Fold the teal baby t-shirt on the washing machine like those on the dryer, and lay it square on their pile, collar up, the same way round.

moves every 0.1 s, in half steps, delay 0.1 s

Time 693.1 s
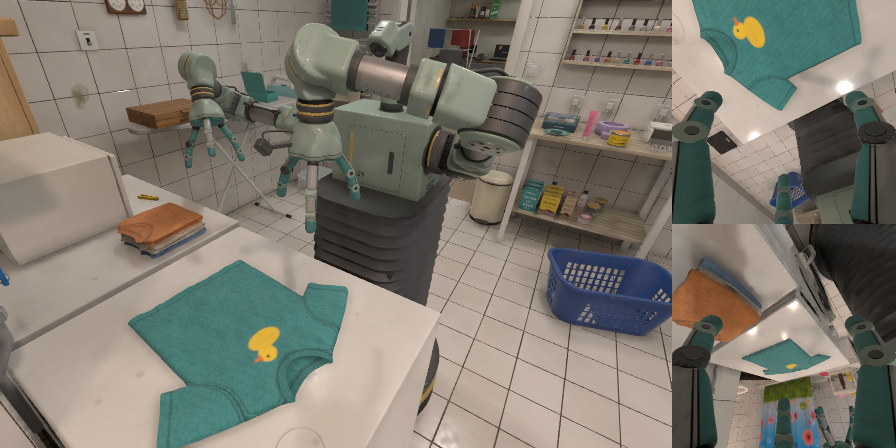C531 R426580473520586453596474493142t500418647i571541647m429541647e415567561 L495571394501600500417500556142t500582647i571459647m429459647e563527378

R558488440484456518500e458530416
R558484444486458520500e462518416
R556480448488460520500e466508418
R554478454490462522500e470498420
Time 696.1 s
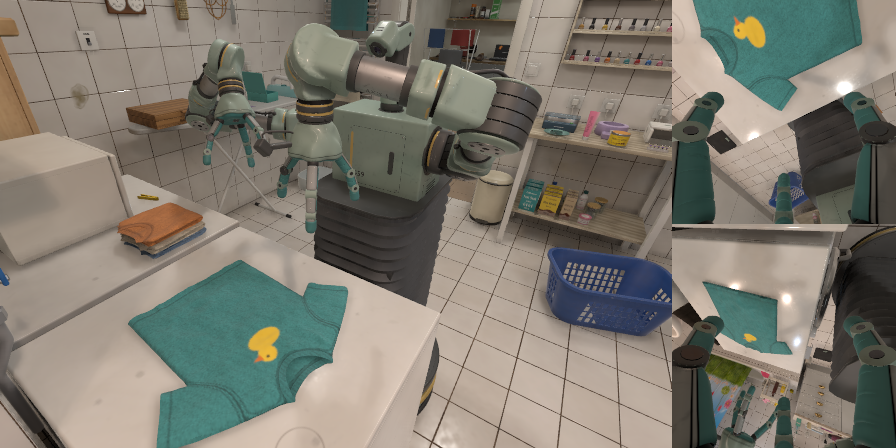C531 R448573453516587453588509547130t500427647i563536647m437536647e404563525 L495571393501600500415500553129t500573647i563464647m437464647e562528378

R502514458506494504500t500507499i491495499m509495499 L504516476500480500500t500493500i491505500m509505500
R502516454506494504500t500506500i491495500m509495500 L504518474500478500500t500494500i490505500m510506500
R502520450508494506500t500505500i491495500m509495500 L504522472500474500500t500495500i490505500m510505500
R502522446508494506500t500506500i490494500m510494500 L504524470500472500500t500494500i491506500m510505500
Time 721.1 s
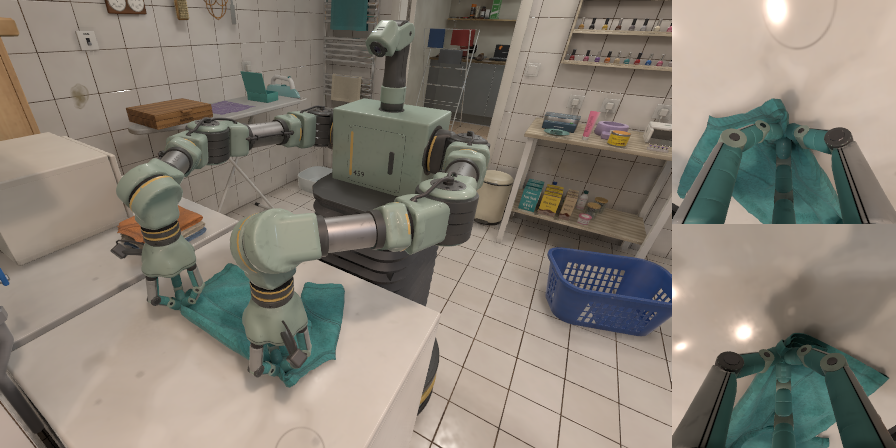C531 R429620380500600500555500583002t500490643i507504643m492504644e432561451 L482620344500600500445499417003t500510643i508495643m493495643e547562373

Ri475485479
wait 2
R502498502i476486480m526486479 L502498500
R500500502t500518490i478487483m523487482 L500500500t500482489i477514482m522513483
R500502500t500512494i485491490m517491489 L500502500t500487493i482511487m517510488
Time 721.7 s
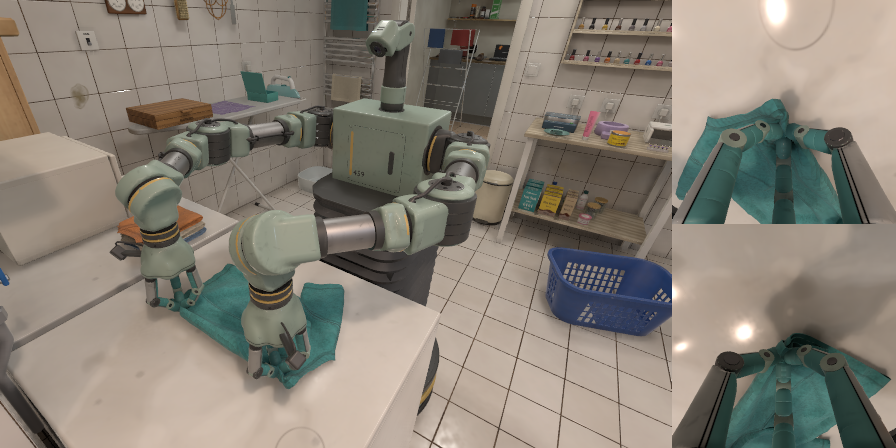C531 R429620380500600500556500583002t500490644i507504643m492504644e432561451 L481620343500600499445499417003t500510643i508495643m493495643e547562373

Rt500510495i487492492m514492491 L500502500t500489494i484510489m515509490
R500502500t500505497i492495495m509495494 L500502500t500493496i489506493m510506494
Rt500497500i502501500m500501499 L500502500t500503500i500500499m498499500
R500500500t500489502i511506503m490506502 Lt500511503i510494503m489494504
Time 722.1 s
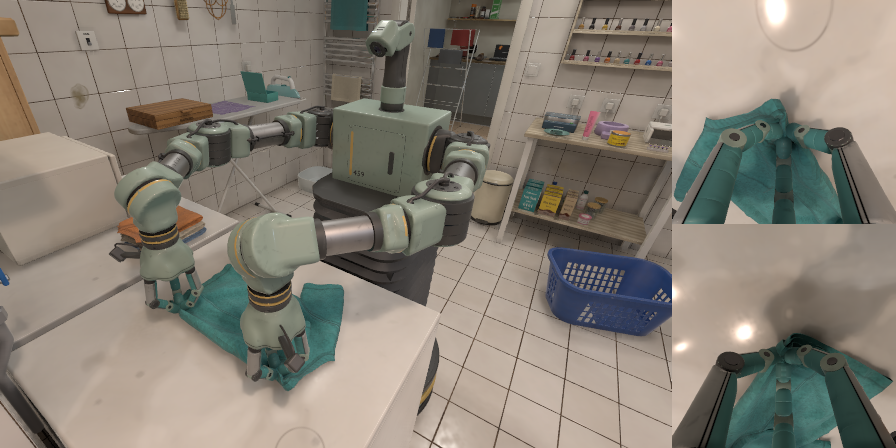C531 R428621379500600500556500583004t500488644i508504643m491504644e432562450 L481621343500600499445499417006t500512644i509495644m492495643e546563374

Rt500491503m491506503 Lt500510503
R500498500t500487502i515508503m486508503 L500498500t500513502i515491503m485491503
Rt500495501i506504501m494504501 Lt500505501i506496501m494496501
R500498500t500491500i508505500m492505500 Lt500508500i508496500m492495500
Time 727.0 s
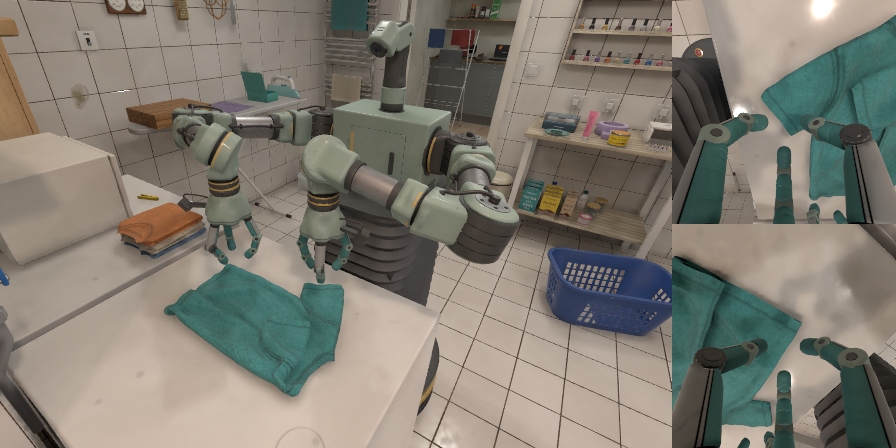C531 R450613411500600500555500584044t500470646i526515647m474515647e416559473 L499613398500600500492500400044t500530647i526485647m474485647e560567368

R510536506500498502500 L502536512500490500500
R508536504 L502536508500492500500
R506534504500498500500 L502534508500492500500
R504530504500498500500 L502530504500494500500
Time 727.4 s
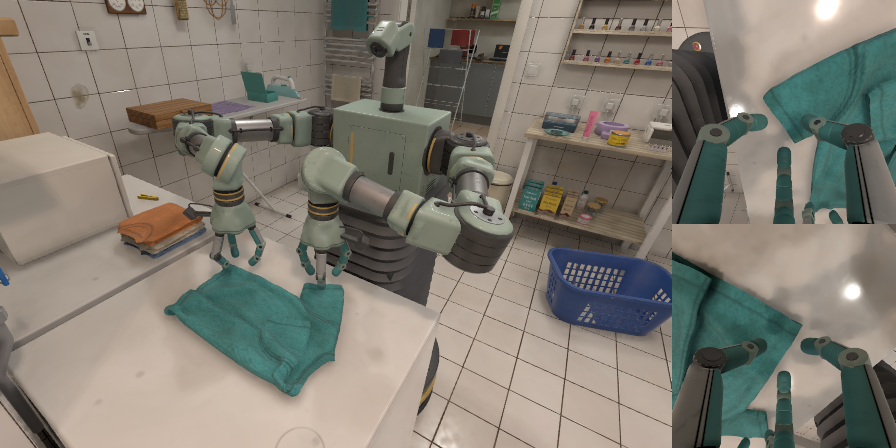C531 R451618412500600500554500584044t500470646i526515647m474515647e415563472 L499618399500600500496500400044t500530647i526485647m474485647e560572368

R502524504 L500524504500494500500
hold
hold
L502500500
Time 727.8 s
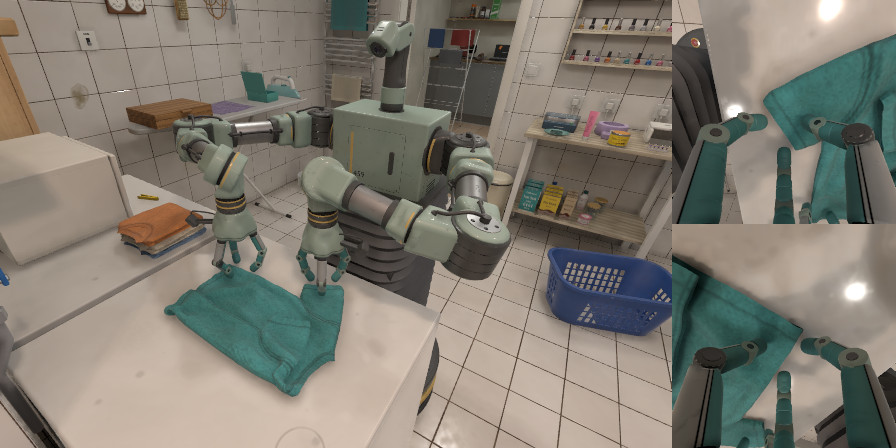C531 R451622412500600500553500585044t500470646i526515647m474515647e415565473 L499622399500600500498500400044t500530647i526485647m474485647e560575368

hold
R502498500
hold
L502498502
R502502502 L502502502
R502508502 L502508502
R502510502 L502510502
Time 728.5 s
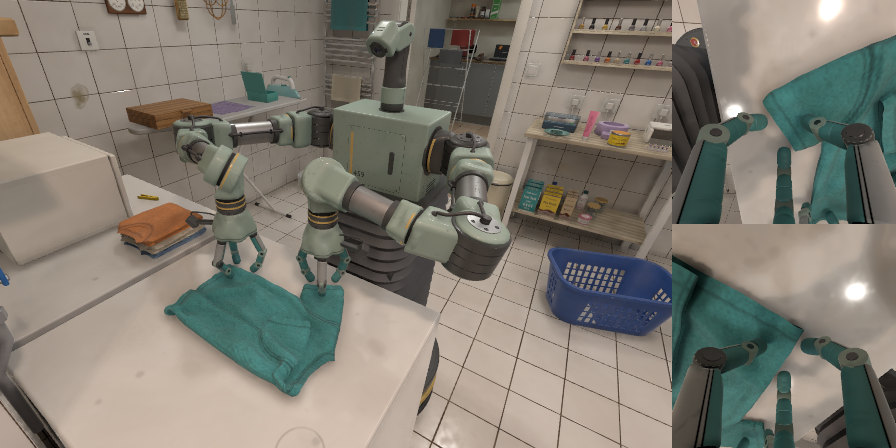C531 R451622412500600500553500585044t500470646i526515647m474515647e415566472 L499622399500600500498500400044t500530647i526485647m474485647e560575368

R502510502 L502508502
R502508502 L502506502
R502506502 L502506502
R502506502 L502506502
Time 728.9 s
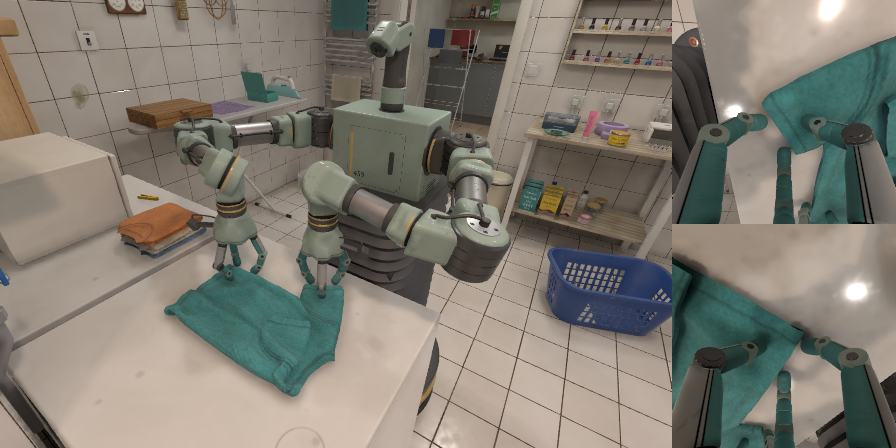C531 R451624412500600500553500585044t500470646i526515647m474515647e415566473 L499624399500600500498500400044t500530647i526485647m474485647e560576368

L502506500
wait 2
Rt500500501
R502504502m499500500
hold
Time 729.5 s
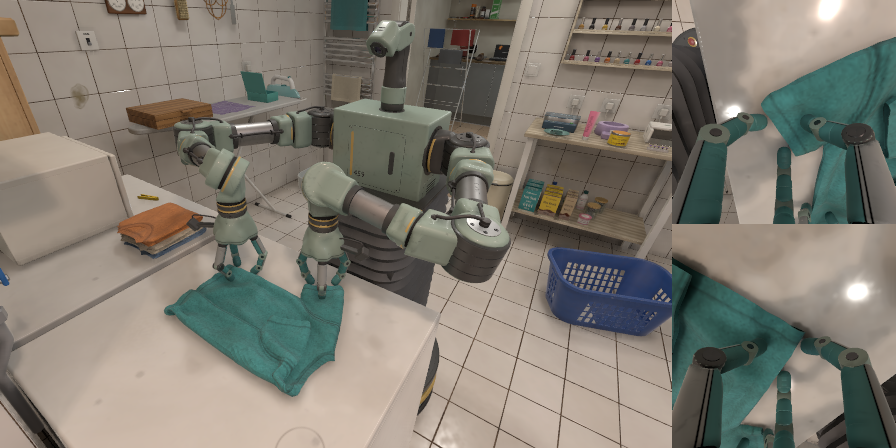C531 R451624412499600499553501585044t500470647i526515647m474515647e415567473 L499624399500600500498500400044t500530646i526485647m474485647e560576368

L502502502t500501501
R502504502
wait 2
Rt500502499i497498499m503499499 Lt500499500i497502499m503502499
R500504500t500506498i493495497m507496497 L502504500t500495498i492504497m508504497
R500504498t500511496i486492494m514492494 L502504498t500499500i498501500m502501500
R498502498t500518493i478487489m522487489 L502502496t500492498i490506497m510505497
R498502498t500523489i473484483m527484483 L502502496t500484494i481511490m519511490
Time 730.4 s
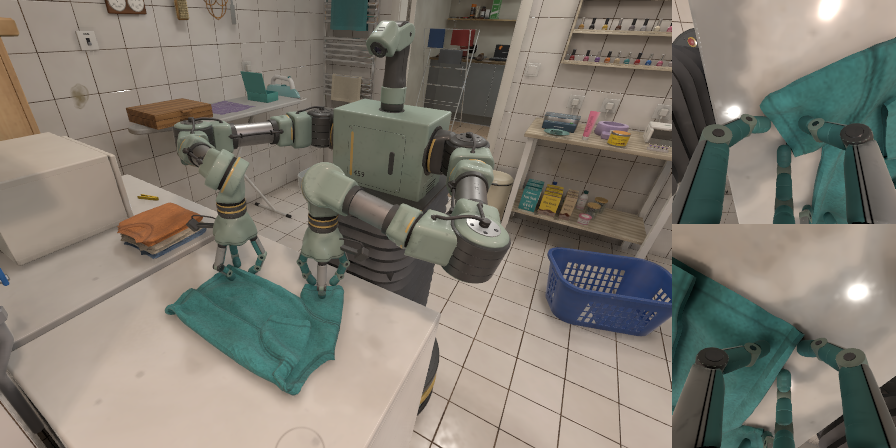C531 R451624411500600500553500585018t500481643i514508641m486508641e415567472 L499624399500600500498500400034t500526645i521488645m479488646e561576368

R498500496t500518492i479488488m521488488 L502502496t500475488i470517480m530517480
R498500496t500511496i488493494m512493494 L502500496t500478489i475515482m526515482
R500500496t500508498i492495497m507496498 L502498496t500488495i487508493m513508493
R498502496t500509497i491495496m508495497 L502500496t500490496i489507494m512507494
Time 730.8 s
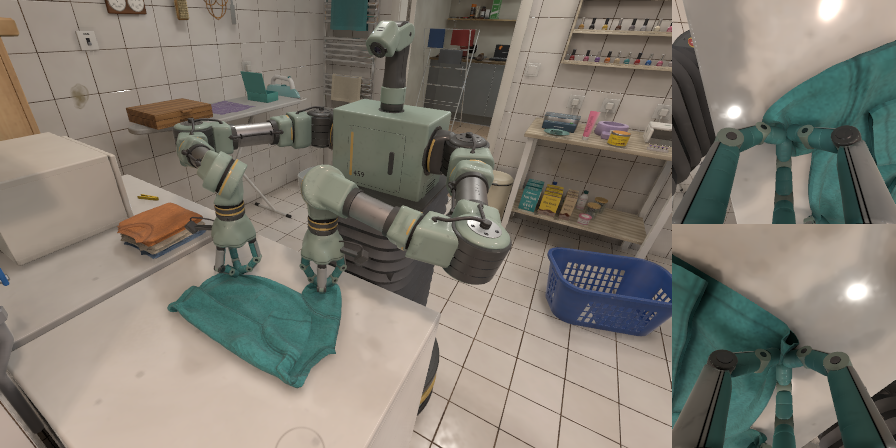C531 R450625411500600500553500585000t500488642i505503639m495503638e415567472 L499625398500600500498500400000t500512640i505497637m495497637e561577368

R498506496t500509497i493496498m506496499 L500502494t500489496i489507495m511507494
R498506496t500508498i494497499m505497500 L500504494t500487495i488507495m512506494
R498506496t500503500i500500502m499500503 L500506494t500490497i492504499m508504498
R496506494t500498502i506503505m494503506 L500506494t500492497i494504499m507503498
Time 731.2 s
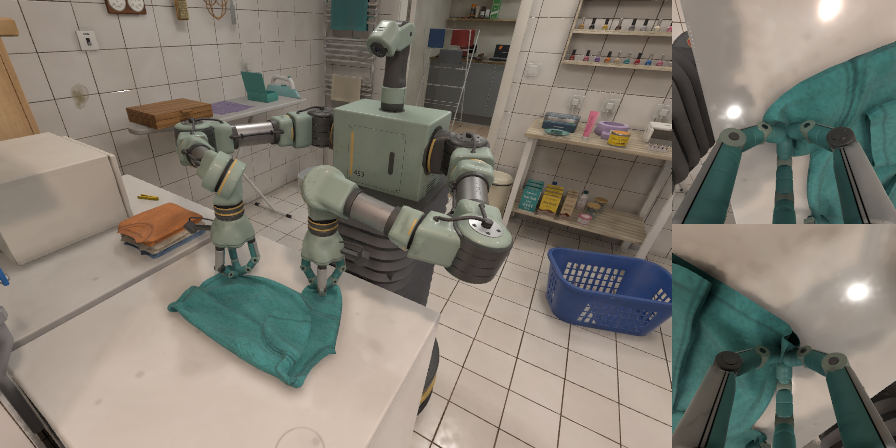C531 R450624410500600500553500585000t500489644i506504641m495504641e416567472 L499625397500600500498500400000t500512643i505497640m495497640e561576368

R496506494t500495503i508504505m491504505 L500506492t500497499i499501502m501501501
R496504494t500499502i504501502m496501502 L502506492t500503502i508496506m492496506
R498504496t500502500i497497498m502497499 L502504492m491496505
R498504496t500508497i488492493m510493494 L502502494t500499501i499502499m500501500
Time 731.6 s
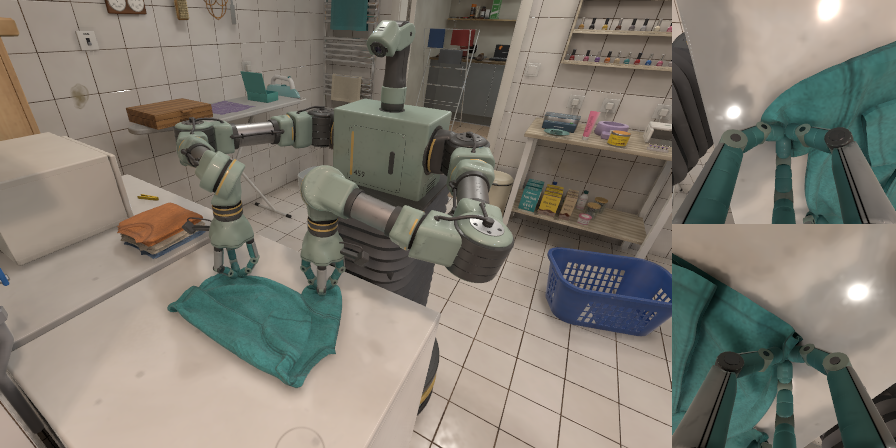C531 R449624409500600500553500585006t500491644i511507645m491507644e416567471 L499625396500600500498500400003t500510644i507494644m493495644e562576368

R498504496t500514492i480488486m518488487 L502504494t500491497i490507493m509507494
R498504496t500519488i475485480m523485480 L502504494t500483491i480513484m519512485
R498502496t500519487i475484478m524484479 Lt500479487i475516478m524515479
R498502496i475484478 L502502496m524515479
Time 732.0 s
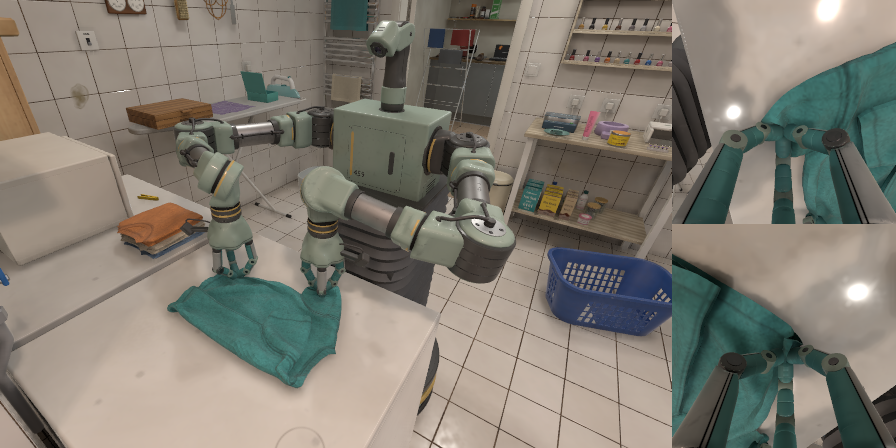C531 R449625408500600500553500585001t500493643i508506644m494507643e416567471 L499625395500600500498500400000t500508644i506494643m495495642e562576368

R498502496 L500502494t500480486i476517478
R498504496t500519488 L500504494
Lm523515480
hold
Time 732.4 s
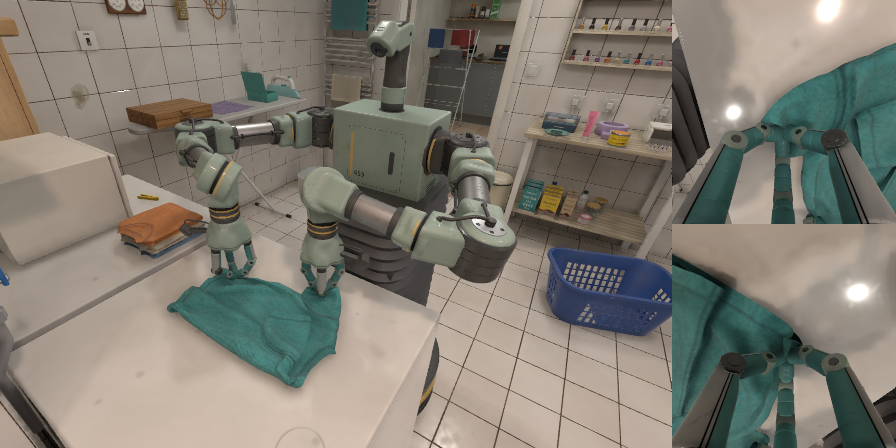C531 R448625408500600500553500585001t500493643i508506644m494507643e416567470 L498625394500600500498500400000t500507643i506494643m495495642e562576368

L502502500
hold
hold
L502504500
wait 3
R500502502 L502498498500504500500
R502500502 L500490498500506502500
R502496502 L500482496500512502500
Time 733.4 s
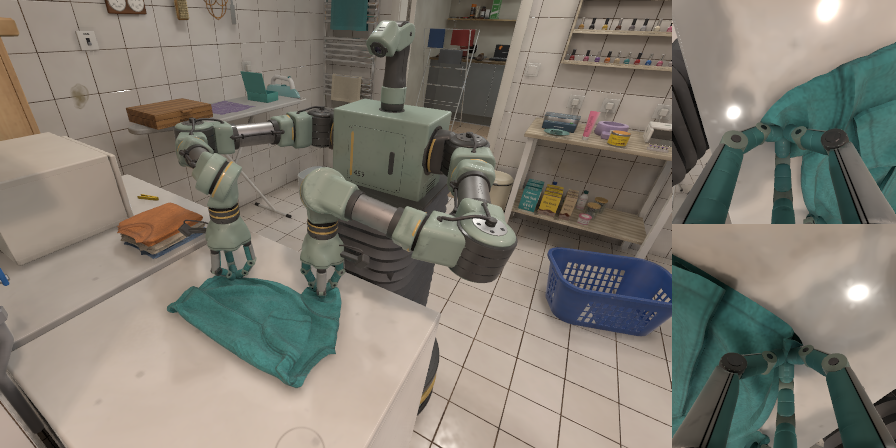C531 R448625407500600500553500585001t500494643i508506644m494507643e416567470 L499624394500600500497500400000t500507644i506494643m495495642e563576368

R502494502 L498474496500514502500
R502490502 L498466496498518500500
R502488502 L496460494498520500500
R502484502 L494458492500524500500
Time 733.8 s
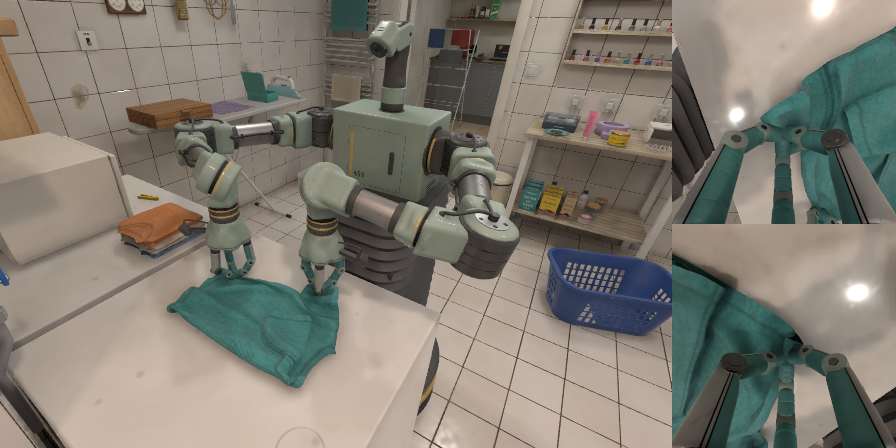C531 R448624407500600500553500585001t500493643i508506644m495507643e416566470 L498620393500600500488500401000t500507644i506494643m496496642e563572367

R500484500 L490456488500526500500
R500482498i474484478 L488456482500528500500
R498482496 L484456476500530500500
R498482496 L480458472500532500500
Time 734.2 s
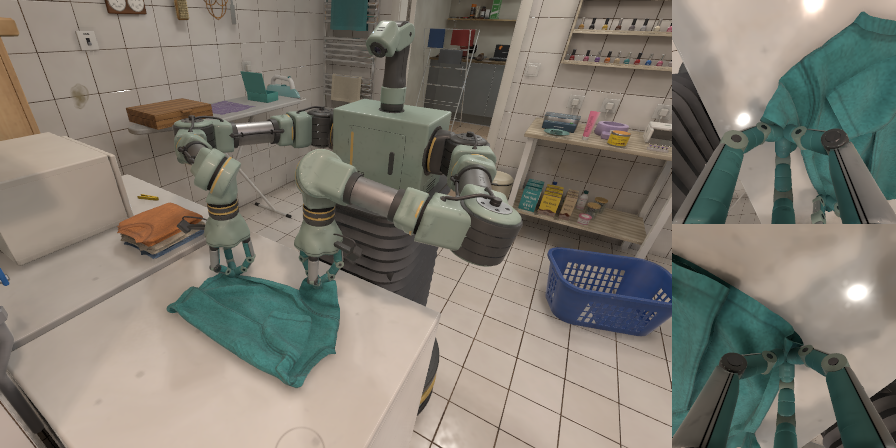C531 R448622407500600500553500585000t500493643i508506644m495507643e417564470 L496614390500600500474500403000t500507644i506495643m496496642e562566368

R498482496500502500500m522483480 L476460466500534500500
R496484494 L472464462498534500500
R496484492 L470468458498536500500
R494486490 L468474454498536500500
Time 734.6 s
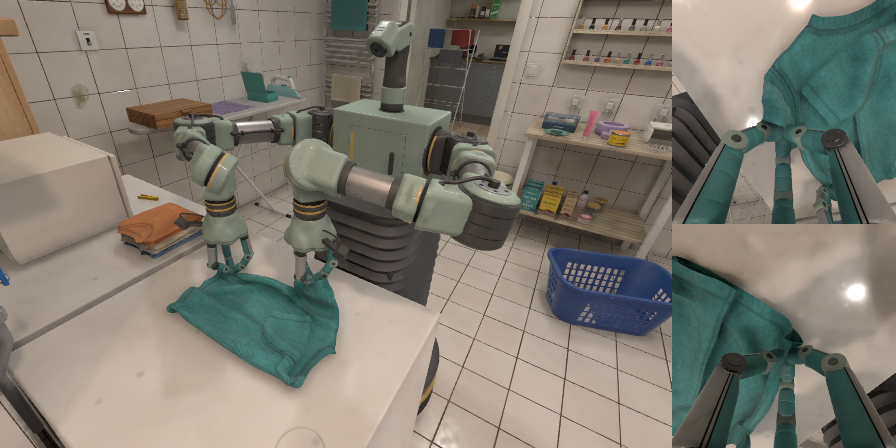C531 R447619406500600500554500584000t500493643i508506644m496507643e417563470 L491608384500600500455500411000t500507644i506495643m496496642e560559369

R494486490 L468482452500536502500
R492488488 L466488452500536502500
R492490488500502500500 L466498452500536502500
R492494488 L466504452498536500500
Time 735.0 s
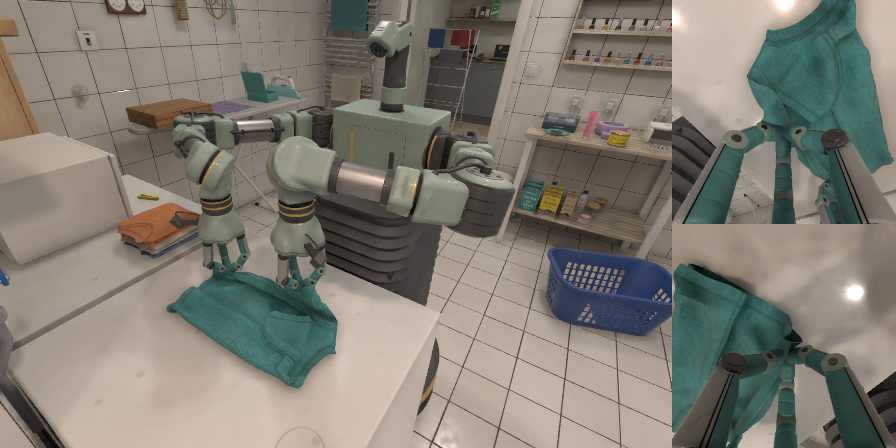C531 R446618404500600500554500584000t500493643i508506644m496507643e418562469 L486607376500600501438500421000t500507644i506495643m496497642e556556370

R492498488 L468510454498534500500
R492500488 L470516456498534500500
R492502488 L474522460498532500500
R494504490 L476526464500530500500
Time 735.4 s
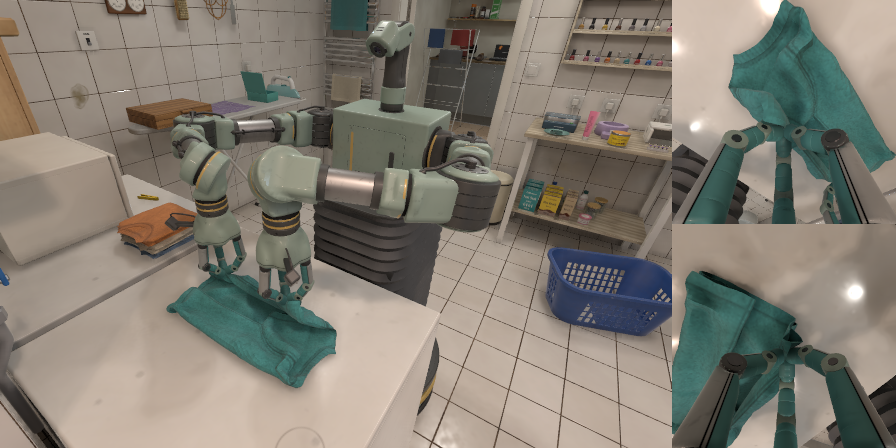C531 R444618402500600500555500584000t500493643i508506644m496507643e419561467 L481610369500600500425500434000t500507644i506495643m496498642e552555372

R496506492500502500500 L480530470500528500500
R496506492 L482530474500528502500
R496506494 L484530478498526502500
R498506494 L488528482498524502500
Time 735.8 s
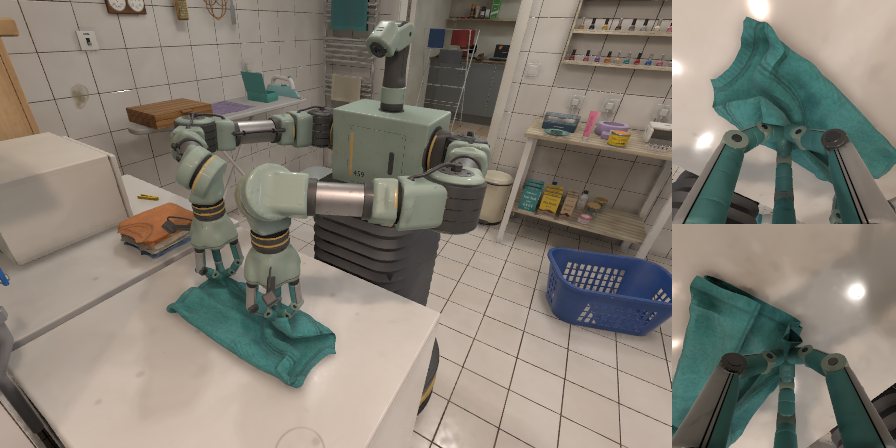C531 R443619400500600500556499583000t500493643i508506644m496507642e419562466 L478615365500600500416500445000t500507644i506495643m496498642e549558373

R498506496 L490526486498520500500
L492522490500516500500
R500502498 L494518490500514500500
hold
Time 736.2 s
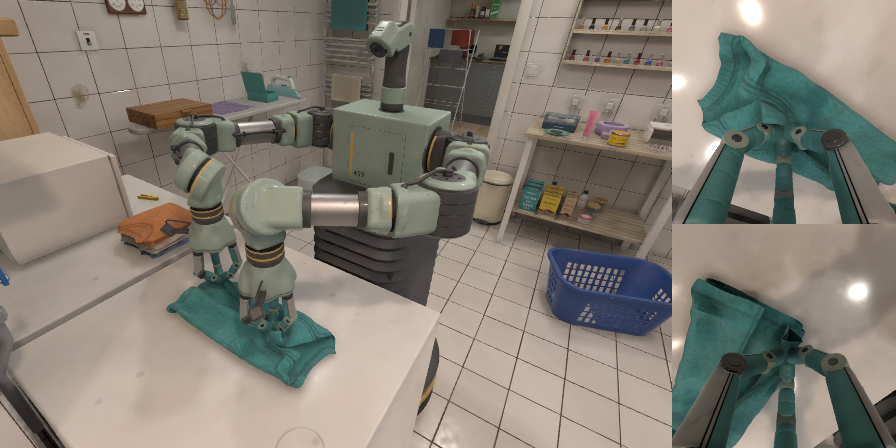C531 R443620400500600500556500583000t500493643i508506644m496507642e419563466 L476618363500600500412500452000t500507644i506495643m496498642e547560374

R502500500
hold
hold
L502498502
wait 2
R500498500496500504500t500518488i476485480m520484482 L500498502496500504500t500482488i478514481m520512483
R500498500490500506500t500517490i477486482m519485484 L500500500494500510500t500483490i480513484m518510486
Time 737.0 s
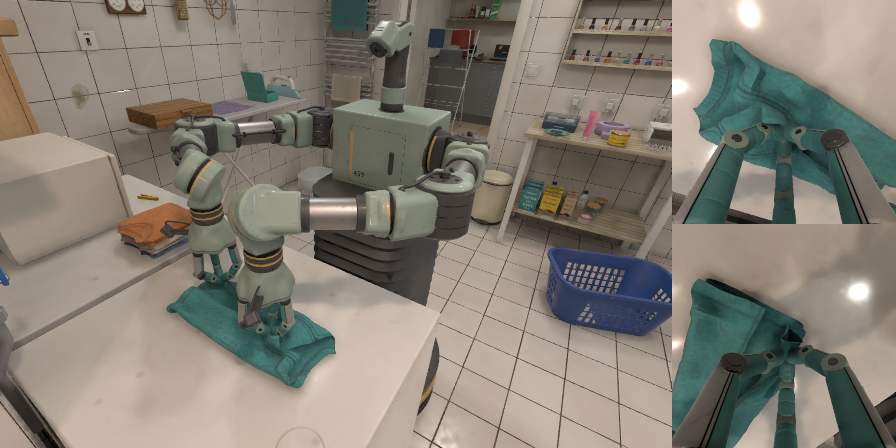C531 R443621399500600500556500583000t500493643i508506644m496507642e419563466 L476619362500600500411500454000t500507644i506495643m496498642e546560374

R500500500486500510500t500512494i483489488m513488490 L500500500492500514500t500488493i485510489m513507491
R500500500484502510500t500500499i496496498m501495499 L500500500492500516500t500500499i498503498m501500500
R500500500486502510500t500492503i505502502m492500503 L500500500492500516500t500508503i507497503m491495505
R498500498486502510500t500489503i508504503m488502504 L500500500490500516500t500511503i510495504m489493505
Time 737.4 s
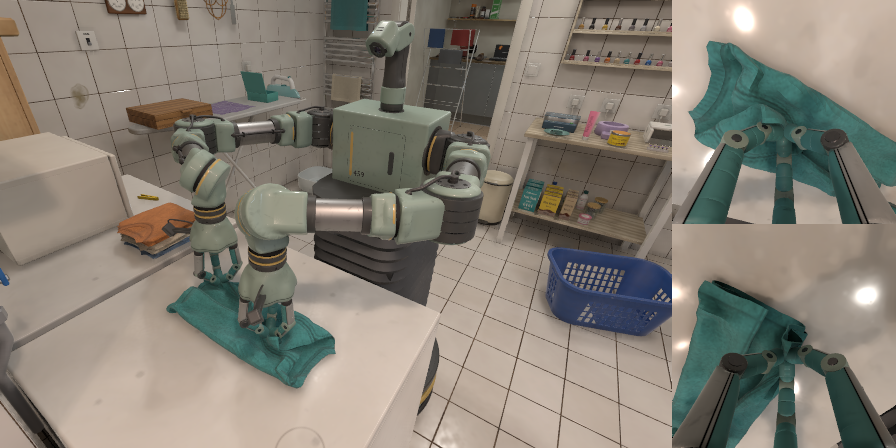C531 R442621399495600493556509582002t500490644i508505644m495506643e418564468 L475619362492600495411491455001t500510645i507496644m494497643e551562372

R500500498486500510500t500489503i510505503m487504504 L498500500490500516500t500510502i510494503
R500500498484500512500t500493501i507504501m492504502 L498500500490500516500t500505501i506497502m494496502
R500500500484500512500t500496500m493504501 L498502500490500516500t500503500i504498500m495497500
R500500498484500510500t500499500i502501500 L498500500492500514500
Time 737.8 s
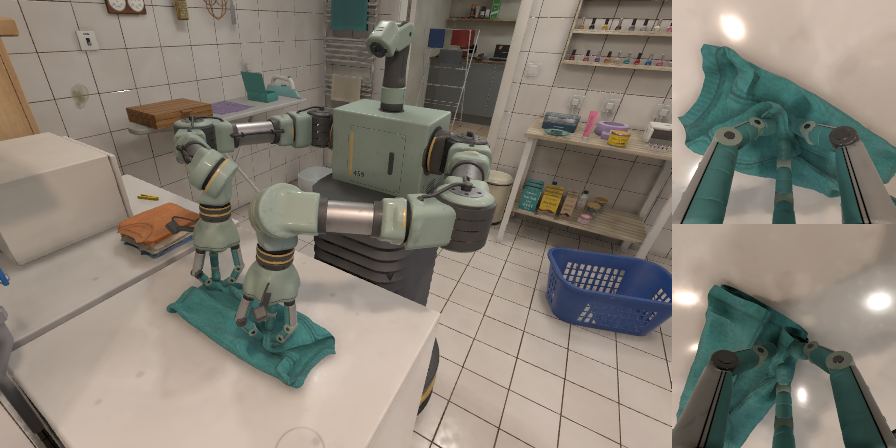C531 R442621398490598486555517582022t500480647i516510646m484509647e417565470 L475620362485598491412482455021t500519647i516491647m485491647e555564370

R498500496 L496500498494500510500
R496498492494500504500 L492498496
R494498490 L488498494
R494498490 L486498492
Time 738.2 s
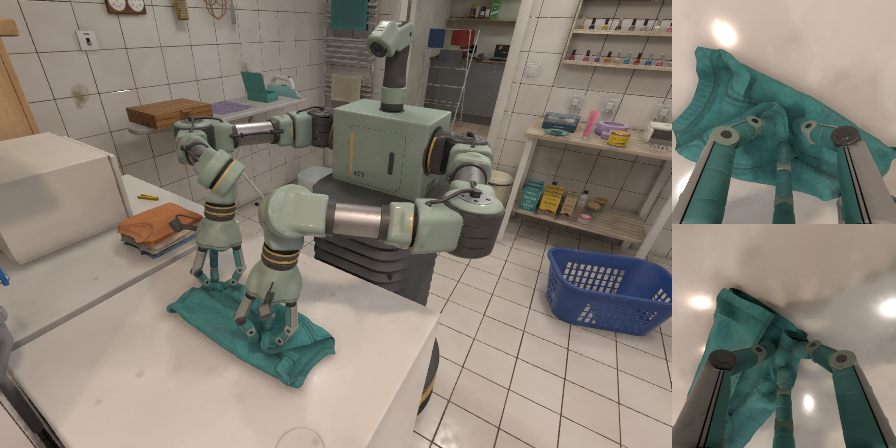C531 R441622397486597480555524580026t500479647i517510646m481511647e416566471 L473620361480597488413476456025t500520647i518490646m482490646e556565369

R494498490 L486498494
R494498490 L488498494
R492498488 L488498492
R492498488i502501501m500500501 L488496492
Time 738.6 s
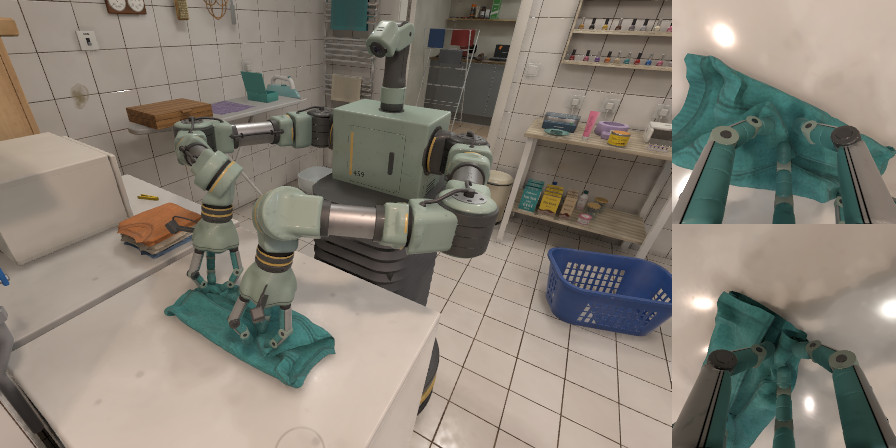C531 R440622395486597480554524580026t500479647i517510646m481511647e417565470 L471620359480597488413476456025t500520647i518490646m482490646e554565370

R494498488 L488496492
R494498490 L486496494
R494498490m500499500 L486498494
R492496490 L488498494t500501500
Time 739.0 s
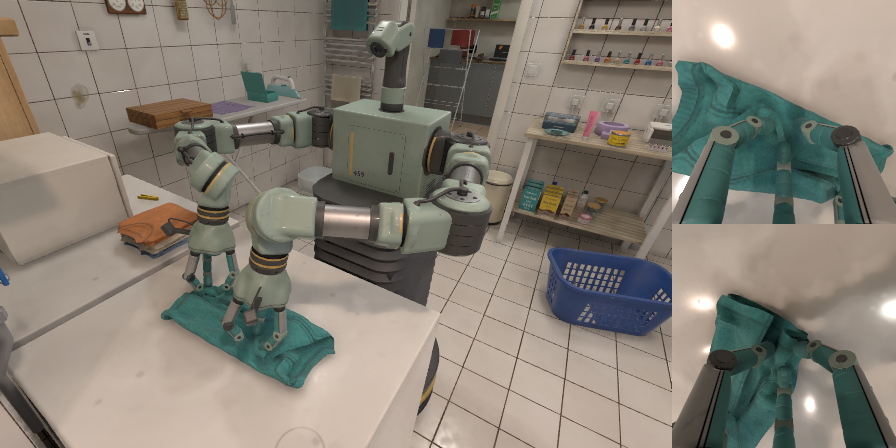C531 R439622393486597480554524580026t500479647i518510647m482511647e417565469 L469620358480597488413476456025t500520647i518490646m482490646e551565371

R494494492500498500500 L490494494
R496488492502496500500t500499500i502501500m499500500 L494488496502498500500i501499500m499500500
R498482494502492498500 L494482498502494498500t500501500
R498476496504490498500t500498500i502501500m499501500 L496476498504492496500t500502500i502499500m499499500
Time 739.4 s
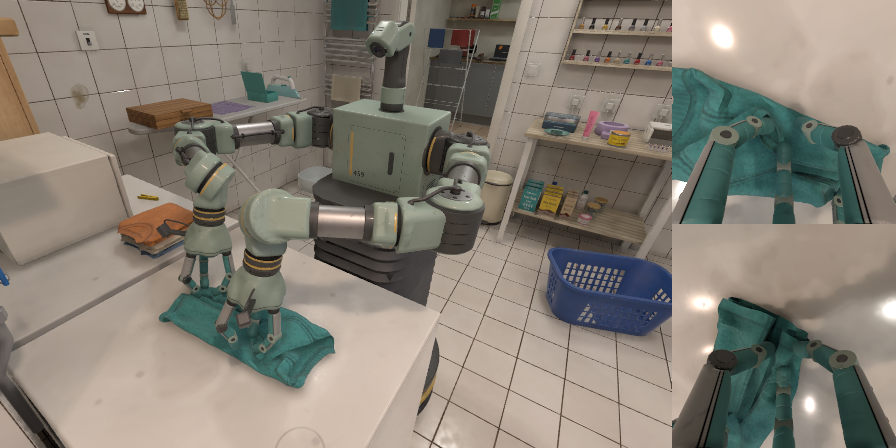C531 R438621392487597481554523581027t500479647i519511647m481510647e418565468 L467620357480597488414477455026t500521647i518490646m482490646e549564372

R498470498506488498500i501500500 L498470500504490496500
R498466498506486498500t500498500i501500500m498501500 L500464500504490494500t500502500i502499500m498499500
R496462500508484496500 L504460504504488494500
R496458502508484496500t500498500i501501500m498501500 L506456506506488492500t500502500i502499500m498499500
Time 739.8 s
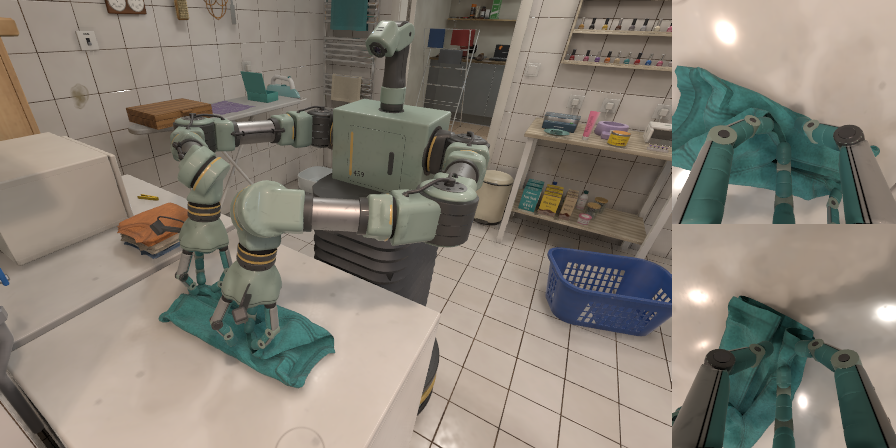C531 R437617391489598483548520585030t500477647i520511647m480511647e419561467 L467615357483598489415480451030t500523647i520489646m480489646e546561374

R496454506510482496500 L514452510506486492500
R496452510510482496500t500498500i502501500m498501500 L520450516506486492500t500502500i502499500m498499500
R494452516510482496500 L532448524506486492500
R492454522510480496500t500498500i502501500m498502500 L542450532508486492500t500502500i502499500m498499500e514472498
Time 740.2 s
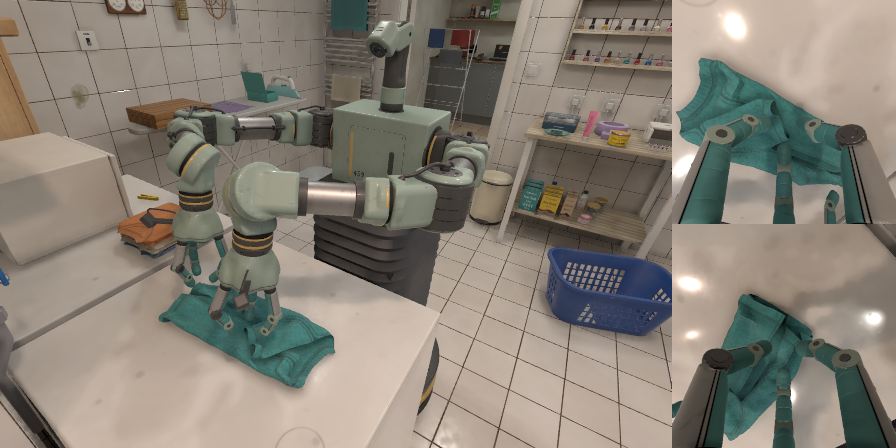C531 R436611392493599487541515590034t500475647i521512647m478512647e419556467 L468609358488599491419485444034t500525647i522488646m479488646e546555375

R488458528510480496500 L554450540508486492500e528474492
R486462534510480496500t500498500i502502500m498501500 L564454548508484492500t500502500i502499500m498499500e538476488
R482470540510482496500 L574458556508486492500m498499500e548478484
R480476544510482496500t500498500i502501500m498501500 L584466564508486492500t500502500i502499500m498499500e556486480
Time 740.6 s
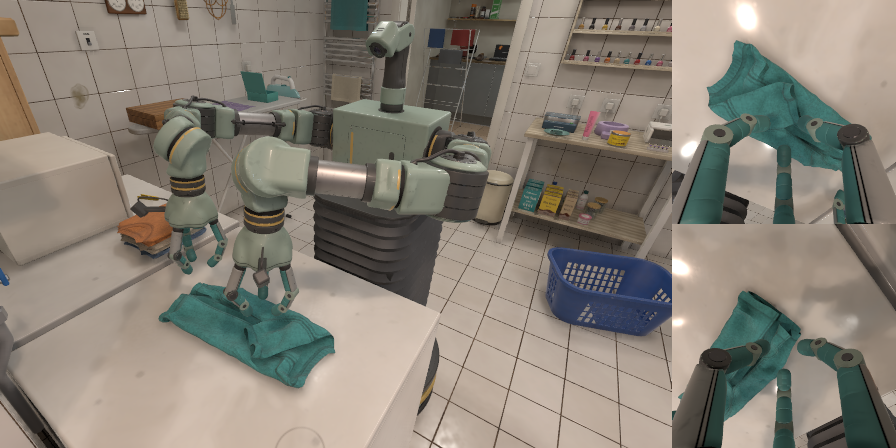C531 R434604397496600492530509595039t500473647i523514647m476514647e419551470 L478601365493600495423491436039t500527647i524486647m476487646e552551373

R478484548510484496500 L590472570506488492500
R476492548508484498500t500498500i502501500 L596478572506488492500t500502500i502499500m498499500
R476498548508486498500 L596484572506488492500
R476504548508486498500m499501500 L594490570506490494500
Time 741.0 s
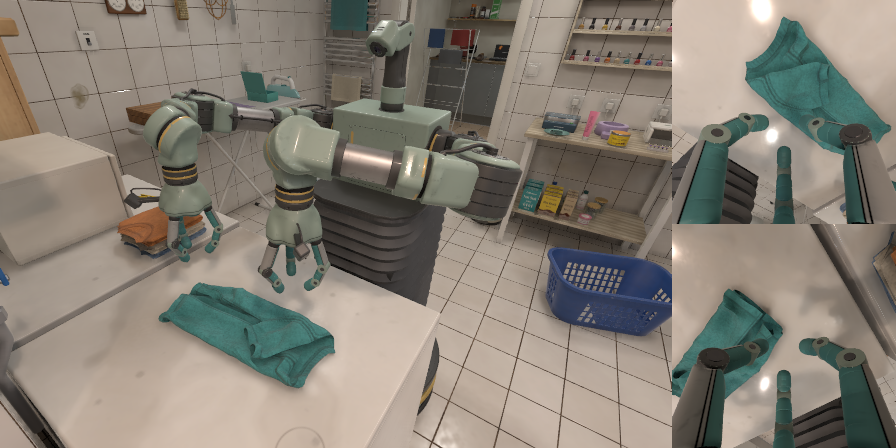C531 R430603404498600497522504598042t500471647i525515647m475514647e416549475 L492597376497600497427496431043t500529647i525485647m475486646e563549370

R478506542506488498500 L584494564506492494500t500501500
R480508536504492498500 L572496556504494496500
R488504524 L550498538
R494502514502498500500
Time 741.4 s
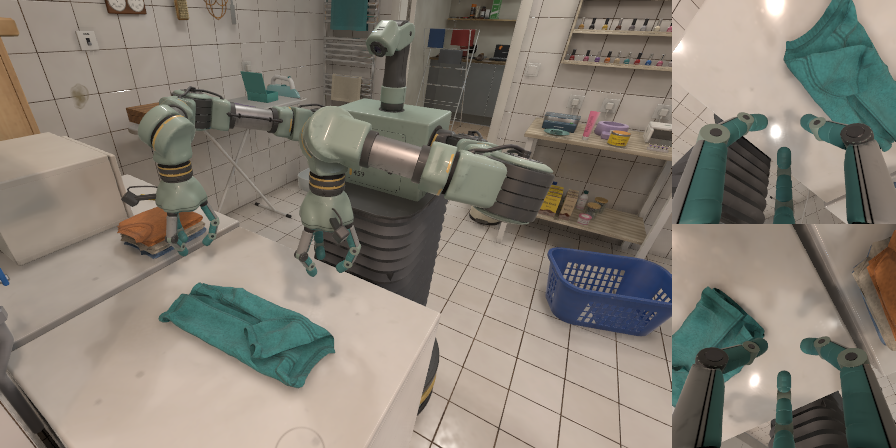C531 R427604409500600499517501599044t500470647i526515647m474515647e414550480 L502597384499600499430499429044t500530647i526485647m474485646e571550368

L514498510502498498500
hold
hold
hold
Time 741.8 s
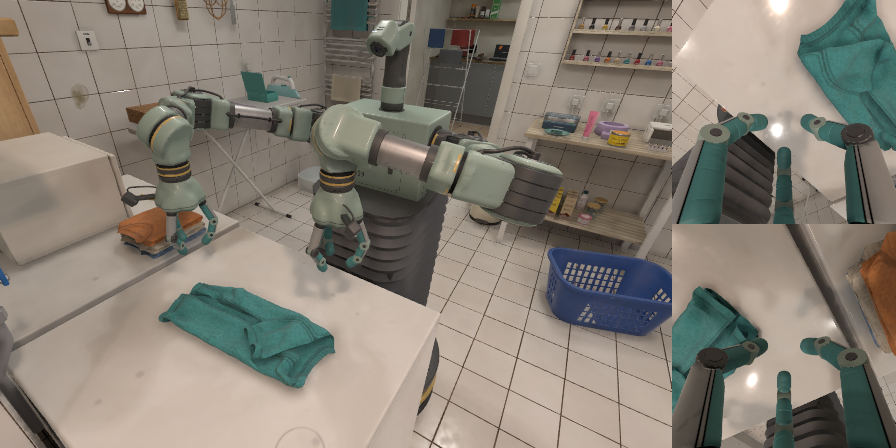C531 R426604410500600500516500599044t500470647i526515647m474515647e414550480 L505597386500600500431500428044t500530647i526485647m474485646e571550368

R502496494500494500500t500498500i502501500m499501500 L506498500
R502496486500488500500 L512496500
R502498476500482500500 L522494498
R502498468500478500500 L528492498
